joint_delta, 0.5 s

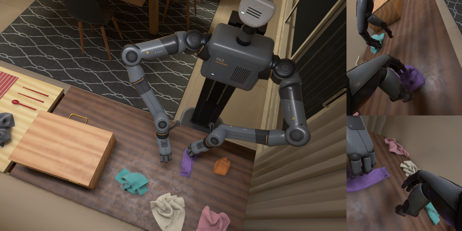R joints 65 72 -111 113 3 -24 89, 507 -168 900, 2 1 -100, 87 50 2, 52, tips 17 13 124, 27 81 125, 6 81 125, -16 81 121. L joints 68 44 -107 114 34 -40 54, 410 -8 866, -11 18 -98, -52 83 21, 61, tips 17 -8 124, 27 -85 125, 6 -85 124, -16 -85 121. Torso joints 773. Base. Camera 861 -95 2074, -45 -9 -89, -34 94 8

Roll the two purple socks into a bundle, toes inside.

R500500500500500500500499t500500500i500500500m500500500r500500500 L358615559556253580558499t500500500i500500500m500500500r500500500 B500500500
